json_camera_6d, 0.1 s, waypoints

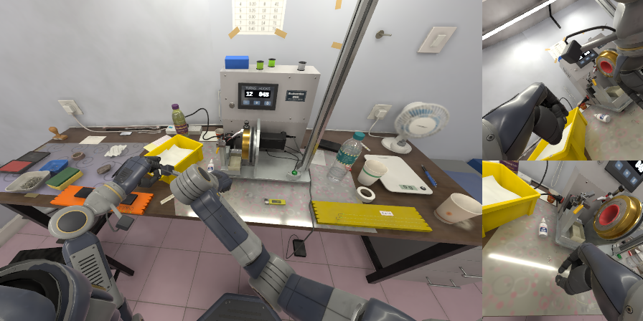R -95 116 575, -9 69 72, 39 -64 66, 0, tips 15 37 124, 16 57 125, 6 44 68, -10 42 60, -22 41 54. L -252 29 528, 32 0 95, -28 96 10, 0, tips 21 -44 80, 17 -48 124, 6 -44 74, -10 -41 66, -22 -39 60. Base. Head 6 43. Camera 1290, 0 -73 -68
{"right": {"position": [-0.095, 0.116, 0.575], "rotation": [-0.915, -0.345, 0.209, 0.392, -0.640, 0.661], "gripper": 0.000, "thumb": [0.015, 0.037, 0.124], "index": [0.016, 0.057, 0.125], "middle": [0.006, 0.044, 0.068], "ring": [-0.010, 0.042, 0.060], "little": [-0.022, 0.041, 0.054]}, "left": {"position": [-0.252, 0.029, 0.528], "rotation": [0.905, 0.292, -0.308, -0.276, 0.956, 0.097], "gripper": 0.000, "thumb": [0.021, -0.044, 0.080], "index": [0.017, -0.048, 0.124], "middle": [0.006, -0.044, 0.074], "ring": [-0.010, -0.041, 0.066], "little": [-0.022, -0.039, 0.060]}, "base": [0.000, 0.000, 0.000], "head": [0.097, 0.749]}

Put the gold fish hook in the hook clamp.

{"right": {"position": [-0.105, 0.131, 0.590], "rotation": [-0.891, -0.375, 0.256, 0.443, -0.596, 0.670], "gripper": 0.001, "thumb": [0.015, 0.040, 0.123], "index": [0.016, 0.054, 0.124], "middle": [0.006, 0.044, 0.067], "ring": [-0.010, 0.042, 0.060], "little": [-0.021, 0.040, 0.054]}, "left": {"position": [-0.252, 0.029, 0.528], "rotation": [0.905, 0.292, -0.308, -0.276, 0.956, 0.097], "gripper": 0.000, "thumb": [0.022, -0.044, 0.081], "index": [0.018, -0.047, 0.124], "middle": [0.006, -0.044, 0.075], "ring": [-0.010, -0.041, 0.067], "little": [-0.022, -0.038, 0.060]}, "base": [0.000, 0.000, -0.001], "head": [0.084, 0.748]}
